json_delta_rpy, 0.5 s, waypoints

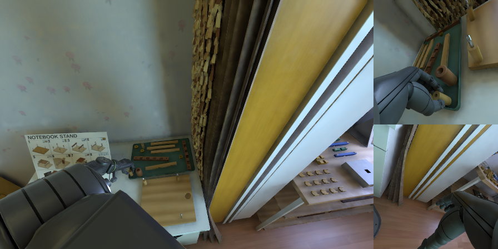R 222 -260 735, -9 -3 -100, 95 29 -10, 81, tips 13 -10 103, 18 89 104, 3 90 105, -11 90 102, -24 88 86. L 270 564 792, 0 0 -100, -99 12 0, 9, tips 12 -27 104, 21 -49 105, 5 -49 105, -8 -33 49, -18 -34 44. Base. Head 35 45. Camera 117 49 1598, 58 41 -70, 58 -81 0

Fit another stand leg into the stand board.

{"right": {"position": {"x": 0.1, "y": -0.4, "z": -0.1}, "rotation": {"roll": 0.1, "pitch": 0.0, "yaw": 0.0}}, "left": {"position": {"x": -2.7, "y": -2.7, "z": 78.6}, "rotation": {"roll": -0.5, "pitch": 0.2, "yaw": -0.4}, "grip": 0.00, "thumb": {"thumb_x": 2.5, "thumb_y": -14.2, "thumb_z": -5.4}, "index": {"index_x": -2.0, "index_y": 8.2, "index_z": -3.2}, "middle": {"middle_x": -0.4, "middle_y": 7.6, "middle_z": -3.7}, "ring": {"ring_x": 0.0, "ring_y": -1.0, "ring_z": -1.7}, "little": {"little_x": 0.3, "little_y": 0.0, "little_z": -0.2}}, "base": {"forward": 0.3, "left": 0.1, "turn_left": 0.0}, "head": {"pan": -0.1, "tilt": 0.0}}
